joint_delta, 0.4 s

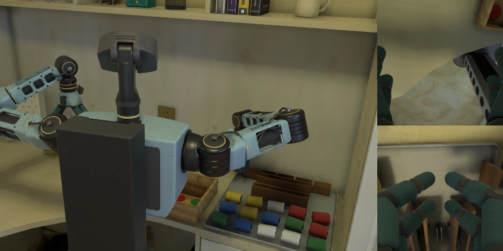R joints 105 50 -118 93 93 -68 50, 534 -269 98, 12 -2 -99, 98 -14 12, 10, tips 19 -13 131, 19 13 131, -19 13 131, -19 -13 131. L joints 128 91 -97 130 -69 114 -46, 311 341 289, 0 0 -100, 0 -100 0, 112, tips 19 66 131, 19 -66 131, -19 -66 131, -19 66 131. Torso joints 658. Base. Camera -824 -389 808, 90 23 -37, 26 -97 3

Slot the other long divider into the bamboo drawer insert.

R455525521296546502271499t500500500i500499500m500499500r500501500 B500500500
